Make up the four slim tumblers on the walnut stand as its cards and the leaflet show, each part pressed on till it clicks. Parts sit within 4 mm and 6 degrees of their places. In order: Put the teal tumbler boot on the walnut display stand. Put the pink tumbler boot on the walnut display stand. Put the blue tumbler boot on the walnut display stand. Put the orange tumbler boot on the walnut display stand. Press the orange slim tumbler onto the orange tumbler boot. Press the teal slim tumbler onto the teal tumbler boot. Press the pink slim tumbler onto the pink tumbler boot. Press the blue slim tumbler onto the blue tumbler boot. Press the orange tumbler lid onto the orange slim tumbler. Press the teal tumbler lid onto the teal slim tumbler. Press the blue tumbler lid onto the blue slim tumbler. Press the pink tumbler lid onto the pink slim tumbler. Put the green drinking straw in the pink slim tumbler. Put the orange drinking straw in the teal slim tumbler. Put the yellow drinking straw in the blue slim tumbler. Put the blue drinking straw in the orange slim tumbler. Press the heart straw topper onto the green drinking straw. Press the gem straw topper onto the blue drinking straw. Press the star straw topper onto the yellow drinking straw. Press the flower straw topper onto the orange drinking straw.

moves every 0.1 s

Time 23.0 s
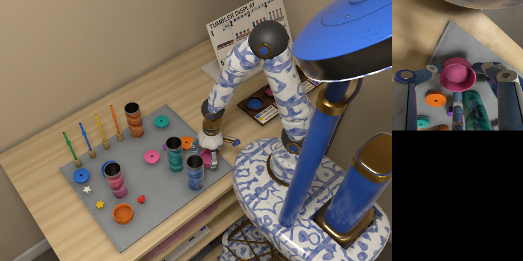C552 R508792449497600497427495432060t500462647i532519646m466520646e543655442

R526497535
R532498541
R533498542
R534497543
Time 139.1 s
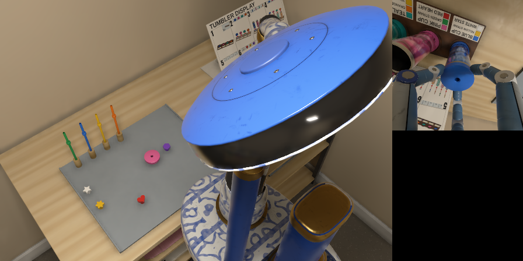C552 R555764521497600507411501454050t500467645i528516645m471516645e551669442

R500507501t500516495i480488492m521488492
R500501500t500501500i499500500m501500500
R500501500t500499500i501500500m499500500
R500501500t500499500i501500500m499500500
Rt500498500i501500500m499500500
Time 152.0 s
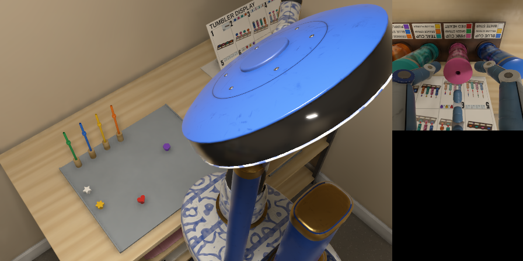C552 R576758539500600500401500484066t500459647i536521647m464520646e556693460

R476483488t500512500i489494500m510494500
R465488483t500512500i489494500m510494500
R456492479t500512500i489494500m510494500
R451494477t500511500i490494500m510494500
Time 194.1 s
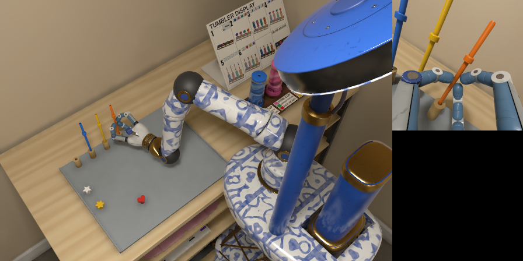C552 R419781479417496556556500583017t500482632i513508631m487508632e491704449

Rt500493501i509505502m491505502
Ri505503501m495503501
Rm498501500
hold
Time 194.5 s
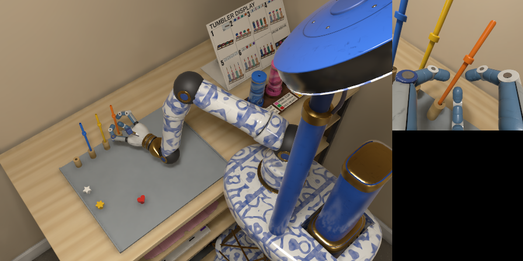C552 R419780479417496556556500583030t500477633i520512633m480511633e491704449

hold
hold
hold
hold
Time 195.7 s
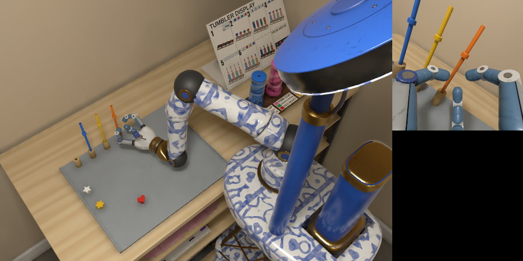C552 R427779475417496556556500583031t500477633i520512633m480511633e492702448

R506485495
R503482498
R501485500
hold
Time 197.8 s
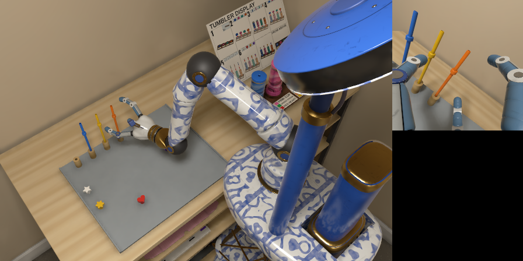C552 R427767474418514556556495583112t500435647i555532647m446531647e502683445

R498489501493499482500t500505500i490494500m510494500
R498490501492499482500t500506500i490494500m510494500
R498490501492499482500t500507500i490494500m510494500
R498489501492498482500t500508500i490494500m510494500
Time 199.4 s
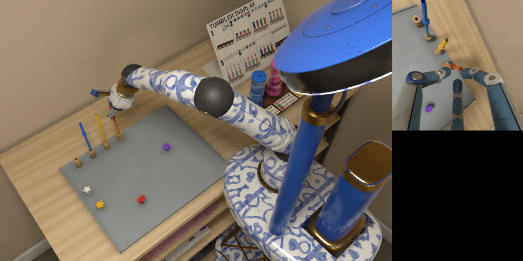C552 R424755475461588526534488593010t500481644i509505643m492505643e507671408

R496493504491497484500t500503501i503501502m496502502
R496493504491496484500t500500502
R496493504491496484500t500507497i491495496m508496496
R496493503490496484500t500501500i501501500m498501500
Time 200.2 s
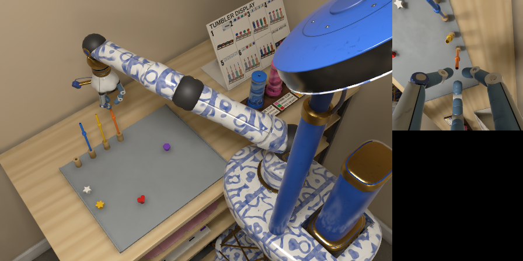C552 R421750477500600502522498598020t500482646i515509646m485509646e491694434

R495501502
R497501501
hold
hold
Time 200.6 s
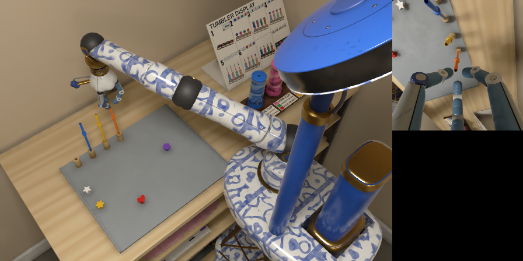C552 R420750477500600500521500598020t500482646i516509646m484509646e490698438

hold
R500509499
R499519498
R499526498
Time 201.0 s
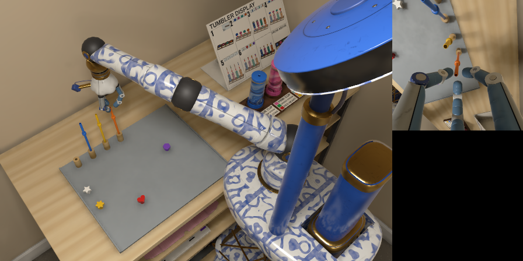C552 R419755477500600500521500598020t500482646i516509646m484509646e490698437

R500528499
R500525500
R500520500
R500511500
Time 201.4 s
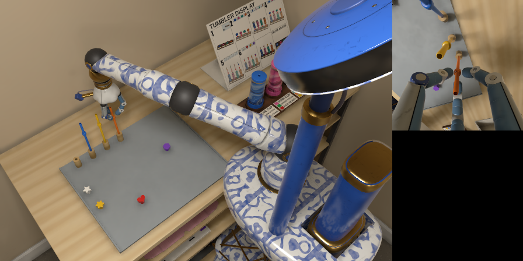C552 R420765477500600500521500598020t500482646i516509646m484509646e489699434

hold
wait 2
Rt500502500i499499500m502499500
Rt500504500i497498500m504498500
Rt500504500
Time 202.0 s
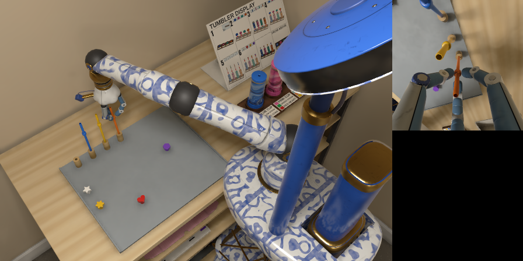C552 R420766477500600500521500598016t500485646i514508646m486508647e488699434

Rt500504500i496498500m504497500
Rt500504500i496498500m504497500
Rt500504500m504497500
Rt500504500i496498500m504498500
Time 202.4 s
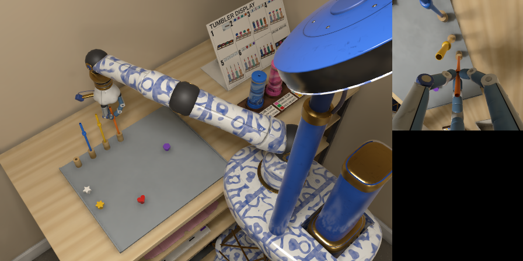C552 R420766477500600500521500598007t500489646i511506646m490505647e488699434

Rt500504500i496498500m505498500
Rt500504498i494497497m506497496
Rt500512493i484491489m517490488
Rt500520486i475485479m525485478
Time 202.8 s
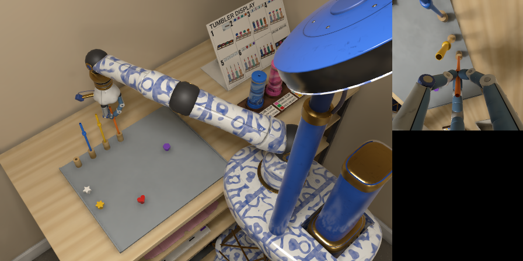C552 R420766477500600500521500598003t500491646i509505646m492504646e488699434

Rt500521486i473485478m527485478
R500498500
R500489500
R500479500
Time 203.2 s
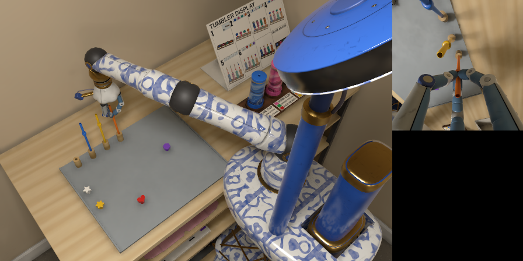C552 R419763477500600500521500598002t500492645i509505646m493504646e489699434

R500473500
R501472500
R506470503
R512467506
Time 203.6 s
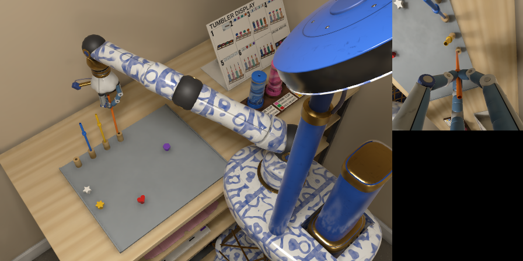C552 R421750478500600500521500598002t500492645i509505646m493504646e491696436

R523465512
R532465518e515472494
R539466521
R541470522
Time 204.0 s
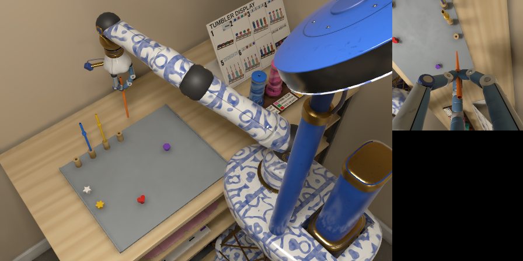C552 R434736485499600500521500598002t500492645i509505646m493504646e497685435

R543472525
R544474526
R545476526
R544478526501500499500
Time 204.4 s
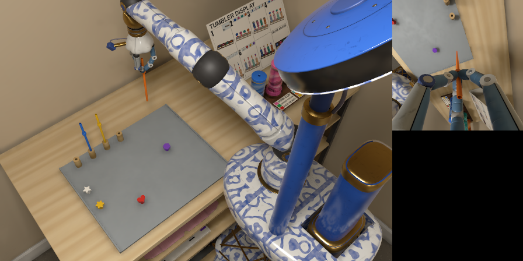C552 R453725496499600500521500598002t500492645i509505646m493504646e506674435

R544479528
R544481528
R545483529e515491510
R546485528
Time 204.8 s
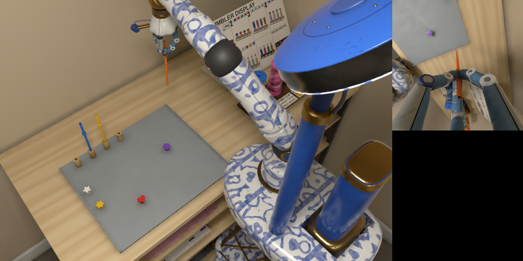C552 R472718508499600500521500598002t500492645i509505646m493504646e514668439

R547488528
R548490528
R549493527
R549495525
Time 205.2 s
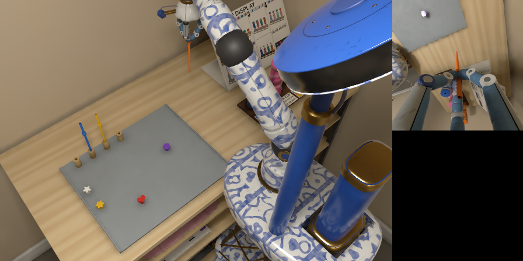C552 R492714520499600500521500598002t500492645i509505646m493504646e521664444

R550498523t500519488i473486478
R552500522e513496509
R552502520
R553503519
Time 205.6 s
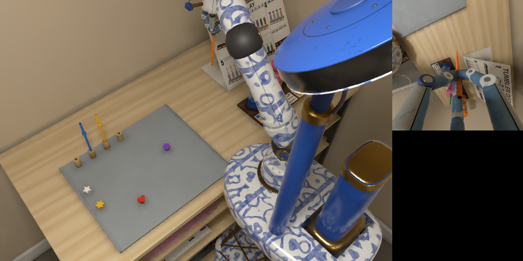C552 R514714528499600500521500598002t500492645i509505646m493504646e528662448

R553504518
R554505517
R552505515
R553505515
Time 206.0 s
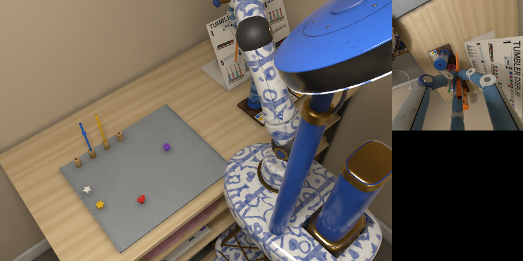C552 R537716535499600500521500598002t500492645i509505646m493504646e535661454

R554504515
R554503515e513505518
R553501516e514508520
R553500516501500499500e518509522
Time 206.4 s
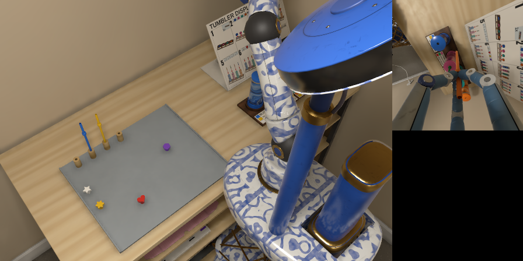C552 R560717542499600500521500598002t500492645i509505646m492504646e541663462

R553498517e522510523
R553495517e525513526
R553492518t500518488m527487479e530516528
R552491518e536520529
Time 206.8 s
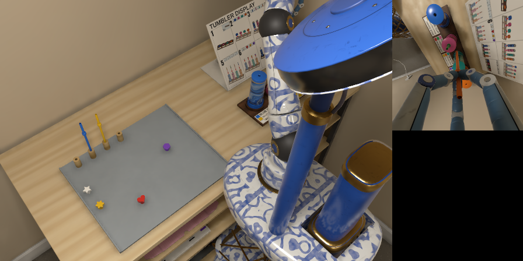C552 R582715549500600500521500598002t500492645i509505646m493504646e552669473

R547491518
R540494516501500500500
R529500512
R518505507
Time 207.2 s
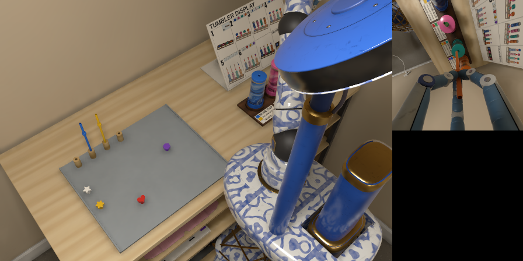C552 R597714555500600501521499598002t500492645i509505646m493504646e569679484

R508504504
hold
hold
hold
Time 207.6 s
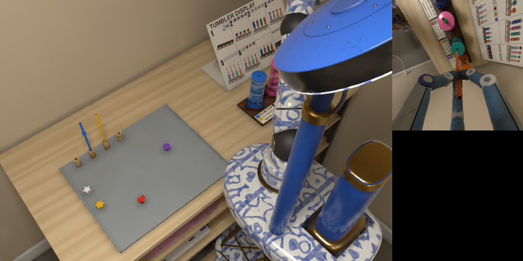C552 R599714556500600501521499598002t500492645i509505646m493504646e571680485

hold
R501501501501500499500
R502501502502500499500
R502501501502500498500
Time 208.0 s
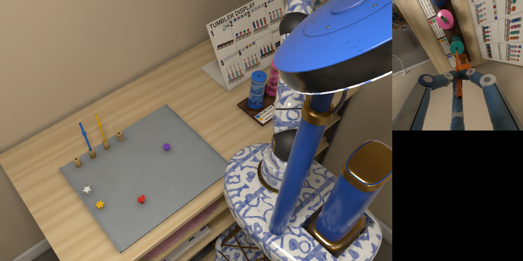C552 R599715556501600503521497598002t500492645i509505646m493504646e570679484

R502501501
hold
R501500501t500518489i472485477
hold
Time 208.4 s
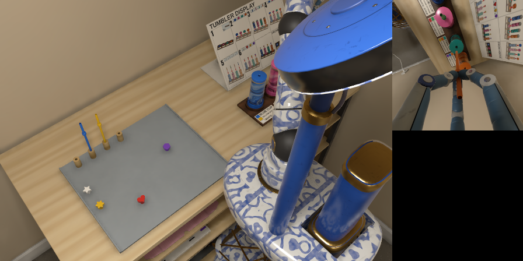C552 R600715557502600503521496598002t500492645i509505646m493504646e569679484

hold
R497508499501500500500
R495516498
R494517498
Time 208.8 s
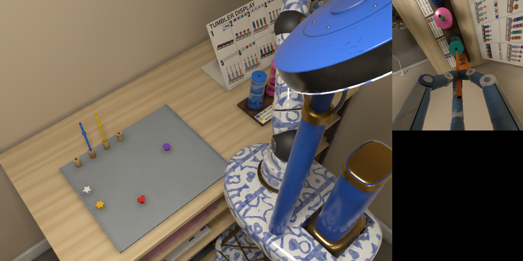C552 R598720556502600504521496598002t500492645i509505646m493504646e565677482

R497515499
R499513500
R499510499
R500507499
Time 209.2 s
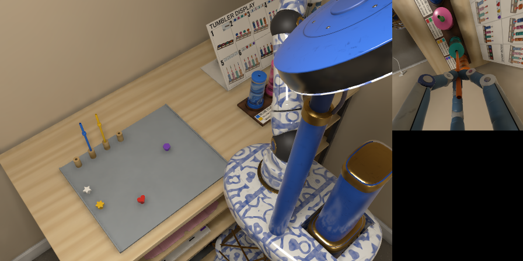C552 R598723556502600505521495598002t500492645i509505646m493504646e562675481

hold
hold
Rm528488479
R500505501
R500496502
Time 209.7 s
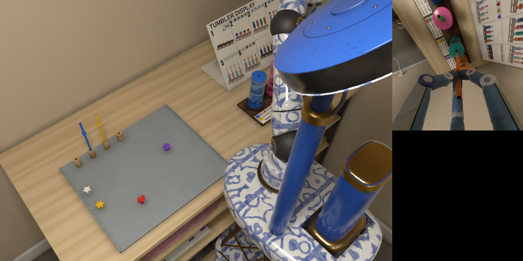C552 R598723556502600505521495598002t500492645i509505645m493504646e562675481

R501486502
R503479501
R505479500
R503488500
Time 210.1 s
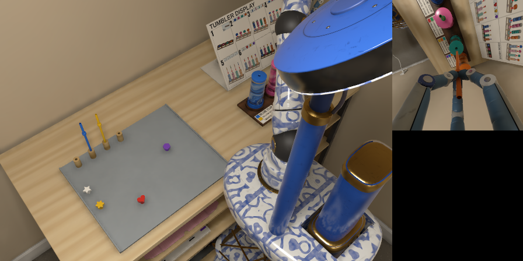C552 R599716556502600504521495598002t500492645i509505646m493504646e567677482

R501496500
hold
R500500500
hold
hold
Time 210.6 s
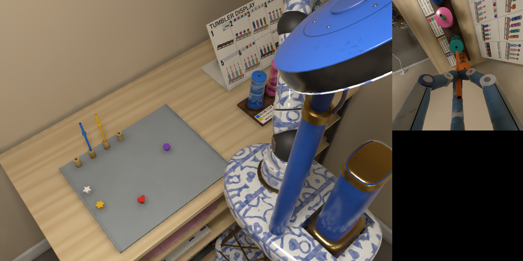C552 R599715556502600504521495598002t500492645i509505646m493504646e568677483

hold
R500500501
hold
hold
hold
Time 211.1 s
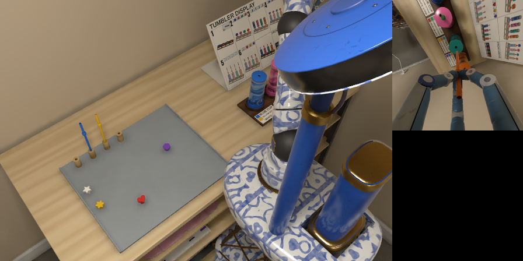C552 R599715557502600504521495598002t500492645i509505646m493504646e568678483

R497508499
R495516498499500501500
R496517498
R498514499
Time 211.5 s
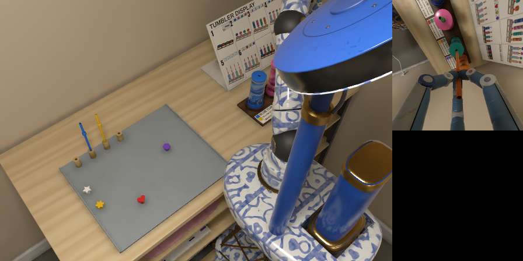C552 R598721556501600503521497598002t500492645i509505646m493504646e565677482

R499512500e491501501
R499510500
R500506500
hold
